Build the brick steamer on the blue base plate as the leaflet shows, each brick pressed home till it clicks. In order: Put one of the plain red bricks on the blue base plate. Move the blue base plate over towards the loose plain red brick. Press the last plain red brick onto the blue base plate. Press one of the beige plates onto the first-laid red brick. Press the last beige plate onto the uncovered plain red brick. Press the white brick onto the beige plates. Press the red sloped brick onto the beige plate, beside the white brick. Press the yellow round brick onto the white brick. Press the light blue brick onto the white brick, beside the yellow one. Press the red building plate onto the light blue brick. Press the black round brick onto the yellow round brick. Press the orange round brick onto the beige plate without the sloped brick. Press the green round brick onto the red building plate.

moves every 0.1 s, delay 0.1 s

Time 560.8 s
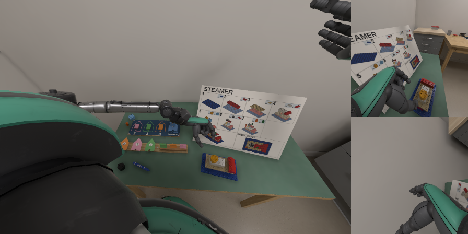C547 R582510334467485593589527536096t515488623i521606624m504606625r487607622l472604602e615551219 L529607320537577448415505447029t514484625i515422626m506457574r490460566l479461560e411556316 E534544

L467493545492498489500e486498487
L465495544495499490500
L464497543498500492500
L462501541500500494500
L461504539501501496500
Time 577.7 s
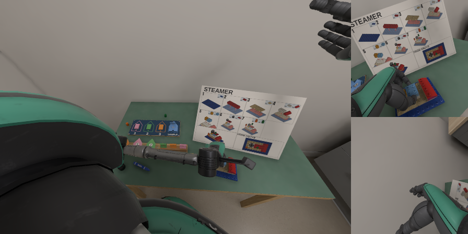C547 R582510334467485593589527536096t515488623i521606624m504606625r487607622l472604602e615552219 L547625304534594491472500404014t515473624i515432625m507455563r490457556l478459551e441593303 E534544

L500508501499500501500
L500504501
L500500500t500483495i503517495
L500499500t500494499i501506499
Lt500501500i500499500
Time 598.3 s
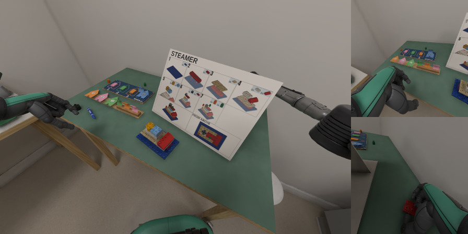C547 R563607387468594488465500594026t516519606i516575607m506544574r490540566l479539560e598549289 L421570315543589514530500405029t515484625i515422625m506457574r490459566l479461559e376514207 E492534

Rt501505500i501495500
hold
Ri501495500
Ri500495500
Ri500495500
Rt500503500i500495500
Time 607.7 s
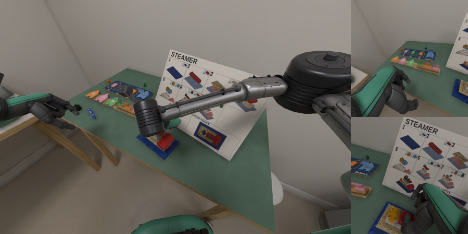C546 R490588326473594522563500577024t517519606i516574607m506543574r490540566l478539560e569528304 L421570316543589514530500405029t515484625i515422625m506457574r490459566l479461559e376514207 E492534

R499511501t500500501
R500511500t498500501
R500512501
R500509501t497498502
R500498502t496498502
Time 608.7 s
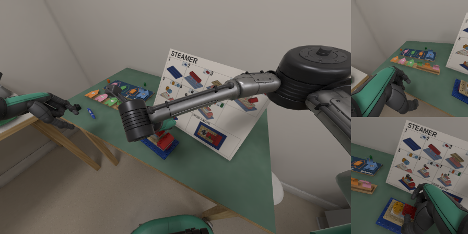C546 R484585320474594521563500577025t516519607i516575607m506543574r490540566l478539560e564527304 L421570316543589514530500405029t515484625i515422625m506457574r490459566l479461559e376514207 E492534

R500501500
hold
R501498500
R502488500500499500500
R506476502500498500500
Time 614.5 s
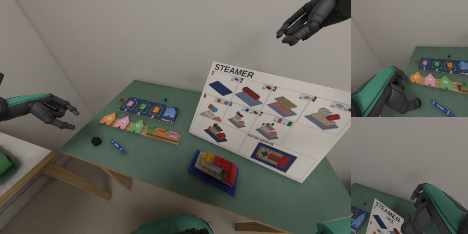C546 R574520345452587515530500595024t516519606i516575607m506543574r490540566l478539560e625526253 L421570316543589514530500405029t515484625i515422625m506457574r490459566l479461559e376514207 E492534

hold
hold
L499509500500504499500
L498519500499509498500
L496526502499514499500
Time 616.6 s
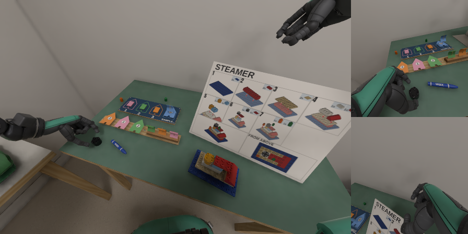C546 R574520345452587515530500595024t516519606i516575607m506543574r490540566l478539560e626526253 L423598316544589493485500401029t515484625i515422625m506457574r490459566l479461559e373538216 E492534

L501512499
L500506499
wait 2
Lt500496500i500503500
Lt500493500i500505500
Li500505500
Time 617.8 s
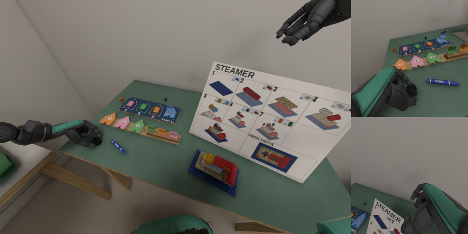C546 R574520345452587515530500595024t516519606i516575607m506543574r490540566l478539560e626526253 L424602316544589493485500401016t515475625i515430626m506457574r490459566l479461559e373541217 E492534

Lt501487496i501512497m500500498r500500498l500500498
Lt502479493i503520494m500500497r500500497
Lt502477492i503523492m500500497l501500497
Li504523492m500500497r500500497
Lm500500497r500500497l501499497
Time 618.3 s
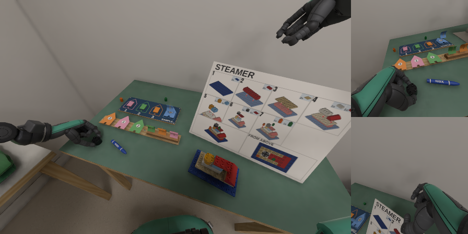C546 R574520345452587515530500595024t516519606i516575607m506543574r490540566l478539560e626526253 L424602316544589493485500401013t515472624i515431625m506457572r490459563l479461557e373541217 E492534

Lt502477493m500500497
Lm500500497r500500497l500500498
L501499500m500500497l500500498
L501493500
L503486500500501500500i501522493m500500497r500499498l500499498
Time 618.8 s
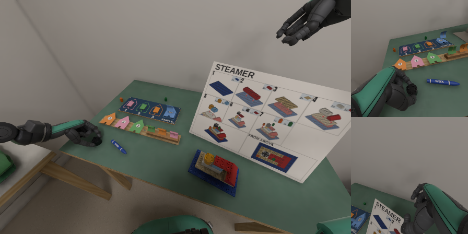C546 R574520345452587515530500595024t516519606i516575607m506543574r490540566l478539560e626526253 L424602316544589493485500401013t514472624i517432625m506457567r490460559l479460554e373541217 E492534

L512478497500503500500
L525474494499505499500
L538476491499507499500t504477493m500499499r500499498l500499499
L547480489499509499500
L551483489500510499500
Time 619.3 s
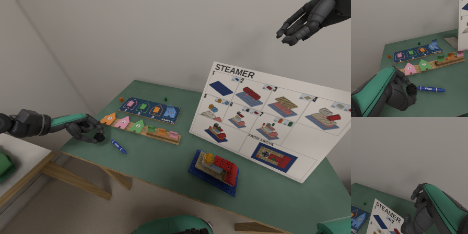C546 R574520345452587515530500595024t516519606i516575607m506543574r490540566l478539560e626526253 L434592314544589490478499402013t515472624i515432625m506456564r490459557l478459552e373541218 E492534

L551484489500511499500
L552486489500511499500
L553487490500511499500
L553488490500511499500
L553489490500512499500t501477493m500499499r499499500
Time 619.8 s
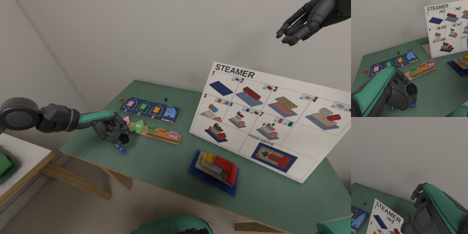C546 R574520345452587515530500595024t516519606i516575607m506543574r490540566l478539560e626526253 L461584307543588481460500409013t516472624i515432625m506456563r490458556l478459551e378556229 E492534

L553490490500511499500e522521539
L553491491500510499500
L553491491500508499500
L554491490501507500500
L554492489501505500500
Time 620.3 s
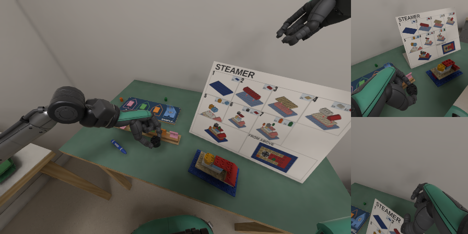C546 R574520345452587515530500595024t516519606i516575607m506543574r490540566l478539560e626526253 L490579302539588473443500418014t515472625i515432625m506455562r490457556l478459551e391567250 E492534

L553493490501504500500
L553494490500503500500
L552495490500502501500
L546500491501501501500
L537505492
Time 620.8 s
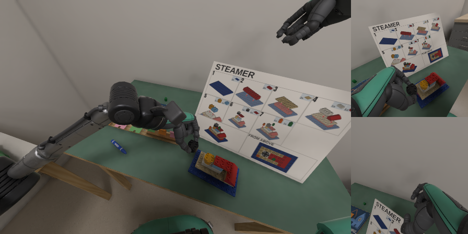C546 R574520345452587515530500595024t516519606i516575607m506543574r490540566l478539560e626526253 L518575296536589470437499423014t515472625i515432625m506455562r490457556l478459551e412571269 E492534

L522511495
L509513498
L502509500
L500503500
L500500500500501500500
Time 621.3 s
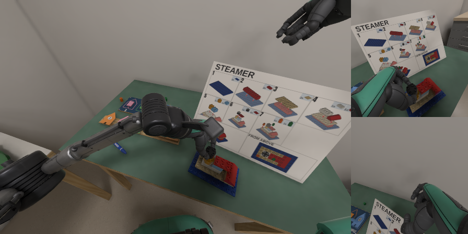C546 R574520345452587515530500595024t516519606i516575607m506543574r490540566l478539560e626526253 L529580294535589471437500423014t515472625i515432625m506455562r490457556l478459551e420574272 E492534

hold
Lt501477492i504523492
L500500499
L501502499500502500500
L502504498500504500500
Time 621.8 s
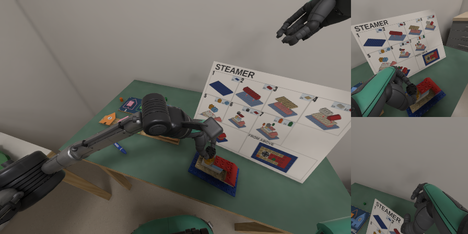C546 R574520345452587515530500595024t516519606i516575607m506543574r490540566l478539560e626526253 L529580294535589471436500423014t515472624i515432625m506455562r490457556l478459551e420574272 E492534

L502504498500504500500
L501504498500503500500
L500505499500502500500
L500505500
L501503500
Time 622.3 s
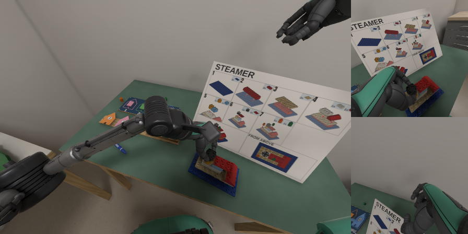C546 R574520345452587515530500595024t516519606i516575607m506543574r490540566l478539560e626526253 L530583293533589469432500427014t515472624i515432625m506455562r490457556l478459551e421575272 E492534

hold
L501500498
L500499498
L500499500
L500499502
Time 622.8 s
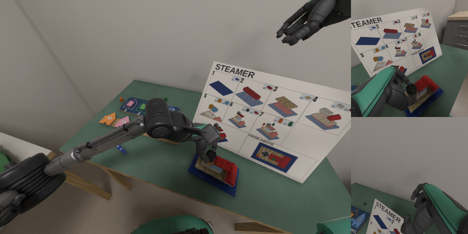C546 R574520345452587515530500595024t516519606i516575607m506543574r490540566l478539560e626526253 L530583293533589469432500427014t515472624i515432625m506455562r490457556l478459551e421575271 E492534

hold
L500500500
L499503499
L499506499
L500508499
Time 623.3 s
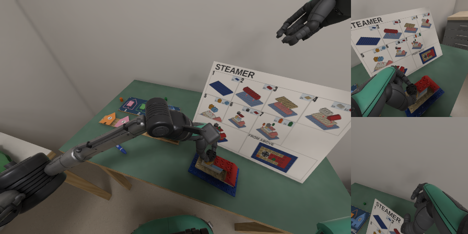C546 R574520345452587515530500595024t516519606i516575607m506543574r490540566l478539560e626526253 L530584293533589469432500427014t515472624i515432625m506455562r490457556l478459551e421575271 E492534

L500509499
L500509499
L500506500
L500501499
L500497499t500482495i503517495
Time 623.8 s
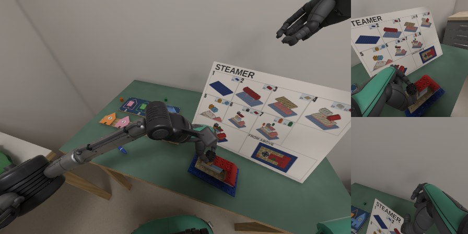C546 R574520345452587515530500595024t516519606i516575607m506543574r490540566l478539560e626526253 L530585293534589469432501427014t516472624i515432625m506455562r490457556l478459551e420576271 E492534

L500497499t500494499i501506499
Lt501500500i500499500
Lt501501500
Lt501502500i500499500
Lt501502500i500499500
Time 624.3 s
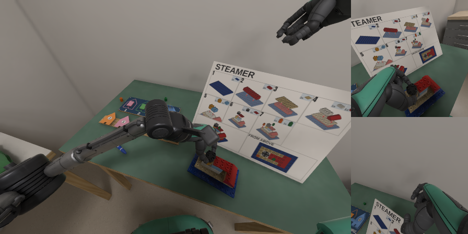C546 R574520345452587515530500595024t516519606i516575607m506543574r490540566l478539560e626526253 L530584293533589469432500427017t515474625i515430625m506455562r490457556l478459551e421575271 E492534

Lt500507500i500495500m500501502r500501501l500501501
L500499500i500494500m500501506r500501504l501502503
Li500496500l501502505
Li500499500m500500506r500501507l501501503
Li500501500m500500506l500500502
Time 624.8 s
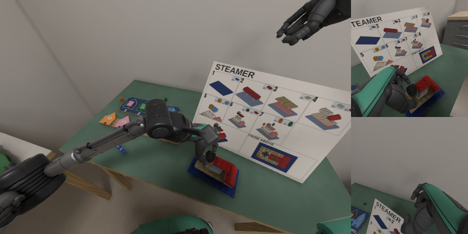C546 R574520345452587515530500595024t516519606i516575607m506543574r490540566l478539560e626526253 L530584293533589469432500427026t515481625i515424625m506456567r490458559l478460554e421575271 E492534

Lr500501505l500500502
Lm500500503r500500502
Ll501500502
Lr500500501
L500499500m500500501l500500502
L500493500l500500502e499494504
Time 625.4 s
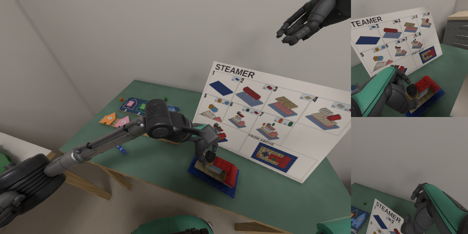C546 R574520345452587515530500595024t516519606i516575607m506543574r490540566l478539560e626526253 L530584293533589469432500427026t515482625i515425625m506456574r490460566l479461558e421575271 E492534

L501487501
L503485503
L506487506
L511493511
L513500513
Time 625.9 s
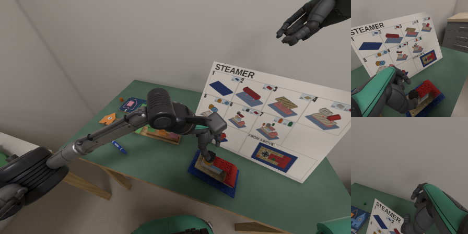C546 R574520345452587515530500595024t516519606i516575607m506543574r490540566l478539560e626526253 L532578295533589468431500427026t515482625i515425625m506456574r490460566l478461560e423572274 E492534

L509505509
L503507503
L500507500
L500506500
L500506500
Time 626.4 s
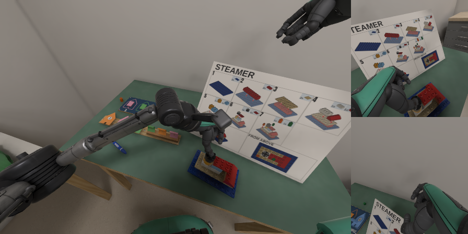C546 R574520345452587515530500595024t516519606i516575607m506543574r490540566l478539560e626526253 L535581298533589469431500427026t516482625i515425625m506456574r490460566l478461560e426572275 E492534

L500509499
L500511499t498499500
L501513498t496500500
hold
L502510498t494500500
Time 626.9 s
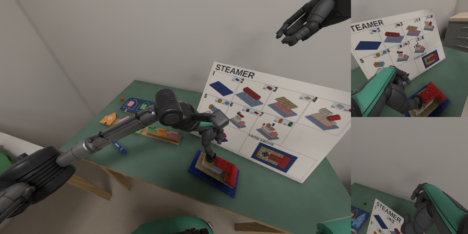C546 R574520345452587515530500595024t516519606i516575607m506543574r490540566l478539560e626526253 L535582299533589468431500427025t519481624i515425625m506456574r490460566l478461560e426573275 E492534

L502499498t493501500
L499488496t492501500
L488486486t493501500
L476492477t500501500
L481498481t503500500
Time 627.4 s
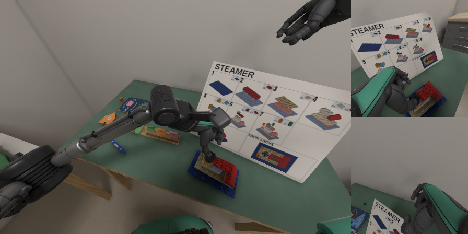C546 R574520345452586515530500595024t516519606i516575607m506543574r490540566l478539560e625526253 L531578294533589468432499427026t511481624i515425625m506456574r490460566l478461560e424572275 E492534

L493499493
hold
L501500501
hold
hold
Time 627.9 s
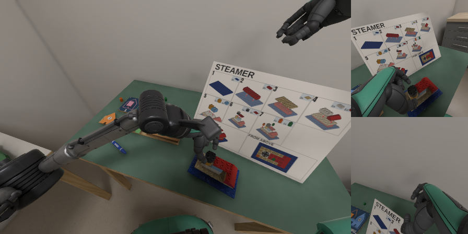C546 R574520345452587515530500595024t516519606i516575607m506543574r490540566l478539560e626526253 L528578291533589469432500427026t514481624i515425625m506456574r490460566l478461560e420573272 E492534

L499499499
hold
hold
hold
L495489503500499500500t501496500i500505500
L489479508500497500500
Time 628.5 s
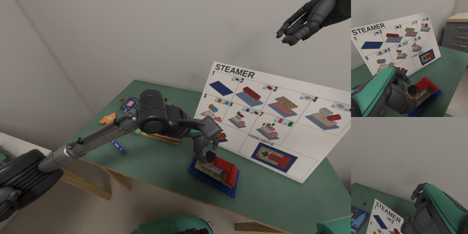C546 R574520345452587515530500595024t516519606i516575607m506543574r490540566l478539560e626526253 L528577291533589468432500427026t514481624i515425625m506456574r490460566l478461560e420573272 E492534

L477481519500494501500t501496500
L466488529499491502500i500503500
L458494534499490502500t501491499i501509498m500500498r500500498l501500498
L456498536499490501500t500501500i500501500m500501500r500500499l501500500
L456501536499490501500t500493499i500507499m500500499r500500499l500500499
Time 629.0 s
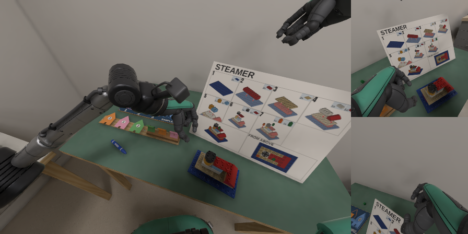C546 R574520345452587515530500595024t516519606i516575607m506543574r490540566l478539560e626526253 L512570305536589473443498418013t516473624i516434624m506456573r490460565l479461559e412568271 E492534

L457502536500489501500t499503501i499496501m500500501r500500501l500500501
L457503536500489501500e480492488
L457504536500490500500
L457504536500491500500
L457506535500491499500
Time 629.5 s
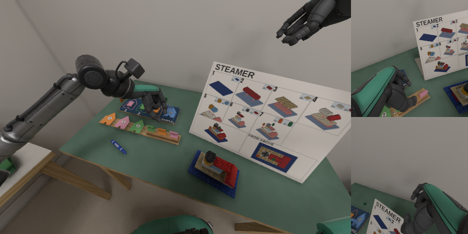C546 R574520345452587515530500595024t516519606i516575607m506543574r490540566l478539560e626526253 L489572325540589479459497409017t515476624i515431625m506456574r490460566l479461559e400565264 E492534

L457507535500491499500
L457508535501491498500
L457509535502491498500
L457510535502491498500
L458510535501491499500
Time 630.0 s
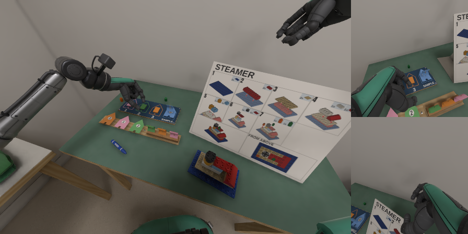C546 R574520345452587515530500595024t516519606i516575607m506543574r490540566l478539560e626526253 L466576344545588487474499403017t515476625i515431625m506456574r490460566l479461559e396564260 E492534

L458511535501490499500
L458511535501489499500
L457511534501489500500
L457511533501489500500
L458512533501488500500
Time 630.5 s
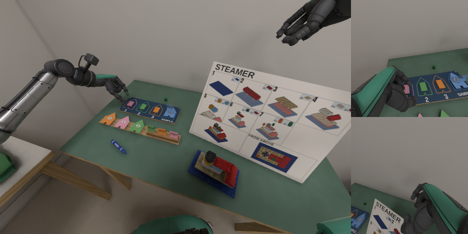C546 R574520345452587515530500595024t516519606i516575607m506543574r490540566l478539560e626526253 L443582364549587496493500400017t515476625i515431625m506456574r490460566l479461559e397563262 E492534

L459512534501488501500
L460513532500488501500
L468513526500490501500
L477512518500493501500
L488507510501496501500
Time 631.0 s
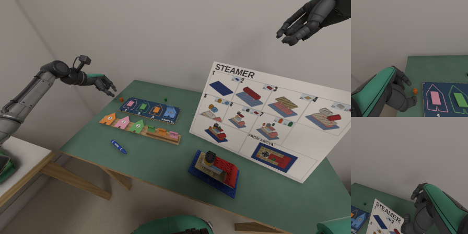C546 R574520345452587515530500595024t516519606i516575607m506543574r490540566l478539560e626526253 L423589380549587505512499401017t515476625i515431625m506456574r490460566l479461559e402560269 E492534

hold
L501500500
hold
hold
hold
hold
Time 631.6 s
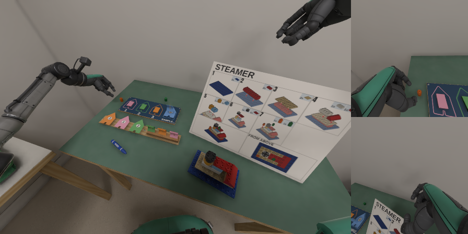C546 R574520345452587515530500595024t516519606i516575607m506543574r490540566l478539560e626526253 L422590382548587507514501401017t515476625i515431625m506456574r490460566l479461559e403560270 E492534

L501500500
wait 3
L508508502
L515516504499500500500e506502504
L516521504
L510518504
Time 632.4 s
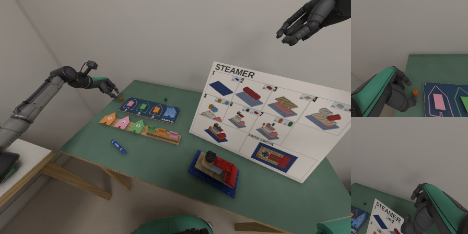C546 R574520345452587515530500595024t516519606i516575607m506543574r490540566l478539560e626526253 L426595383548588506514500401017t515476625i515431625m506456574r490460566l479461559e405561271 E492534

L505516501
L501511500
L499506500
hold
hold
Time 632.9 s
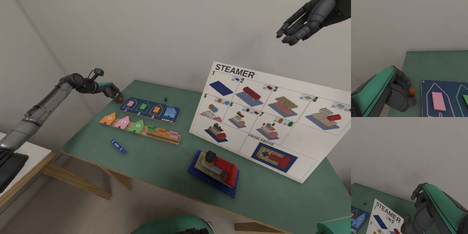C546 R574520345452587515530500595024t516519606i516575607m506543574r490540566l478539560e626526253 L428601383548588506514500401017t515476625i515431625m506456574r490460566l479461559e407563271 E492534

Lt500496500i500503500
Lt500494500i500505500
Lt500494500i500505500
Lt500495500i500505500
Lt500495500i500505500
Lt500495500i500505500
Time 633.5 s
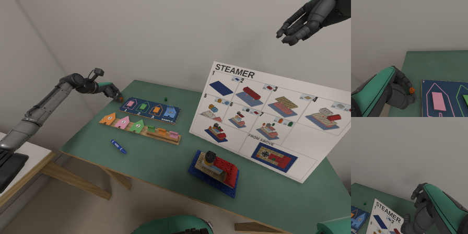C546 R574520345452587515530500595024t516519606i516575607m506543574r490540566l478539560e626526253 L428601383548588506514500401007t515469625i515437626m506456574r490460566l479461559e407563271 E492534

Lt500495500i501505500
Lt500498499i500503499
Lt501492497i502509497m500500499r500500498l500500499
Lt501486495i502514495m500500497r500500497l501500497
Lt502484494i503515494
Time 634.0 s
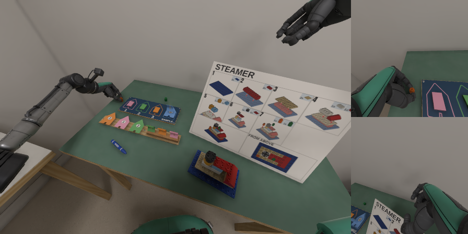C546 R574520345452587515530500595024t516519606i516575607m506543574r490540566l478539560e626526253 L428601383548588506514500401003t515466624i516440625m506456574r490460565l478461559e407563271 E492534

Lm500500497r500500497l501499497
Lm500500497r500500497
Lm500500497l500500498
Lt502485495m500500497r500500497l500500498
L501498499
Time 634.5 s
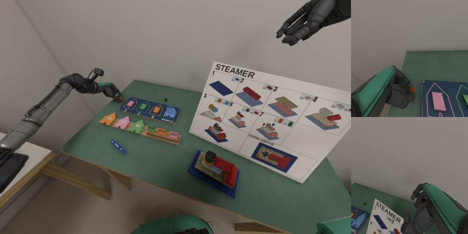C546 R574520345452587515530500595024t516519606i516575607m506543574r490540566l478539560e626526253 L428601383548588506514500401002t515465624i517440625m506456569r490460561l479460555e407563271 E492534

L501492499m500500497r500499497l500499498
L502485498
L510477491m500500497r500499498l500499498
L521473481499501501500
L531475472499502501500
